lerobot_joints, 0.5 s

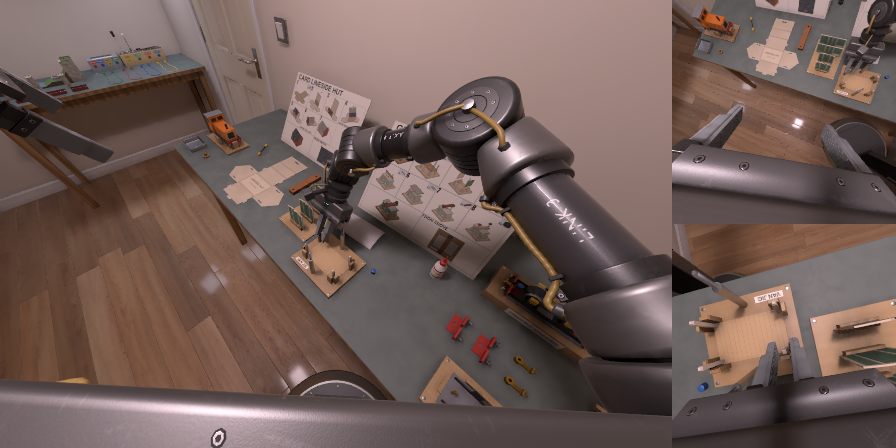R joints 101 -8 -132 67 -32 45 -134, 533 62 60, -30 29 -91, 70 71 0, 18. L joints 5 130 36 130 -65 30 -60, 404 369 441, 51 -5 -86, -55 -79 -28, 110. Torso joints 714. Base. Camera 127 4 586, 64 3 -76, 4 -100 0
{"right_j1.pos": 101.0, "right_j2.pos": -8.2, "right_j3.pos": -132.5, "right_j4.pos": 67.0, "right_j5.pos": -32.1, "right_j6.pos": 45.5, "right_j7.pos": -133.5, "right_grip.pos": 16, "left_j1.pos": 4.8, "left_j2.pos": 129.6, "left_j3.pos": 36.2, "left_j4.pos": 129.7, "left_j5.pos": -65.1, "left_j6.pos": 29.6, "left_j7.pos": -59.9, "left_grip.pos": 100, "t1.pos": 713.8, "forward.pos": 0.0, "left.pos": 0.0, "turn_left.pos": 0.0}

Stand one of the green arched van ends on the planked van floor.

{"right_j1.pos": 103.9, "right_j2.pos": -5.6, "right_j3.pos": -127.9, "right_j4.pos": 69.8, "right_j5.pos": -33.6, "right_j6.pos": 44.3, "right_j7.pos": -127.6, "right_grip.pos": 22, "left_j1.pos": 4.7, "left_j2.pos": 129.7, "left_j3.pos": 36.2, "left_j4.pos": 129.7, "left_j5.pos": -65.0, "left_j6.pos": 29.6, "left_j7.pos": -59.8, "left_grip.pos": 100, "t1.pos": 713.9, "forward.pos": 0.0, "left.pos": 0.0, "turn_left.pos": 0.0}
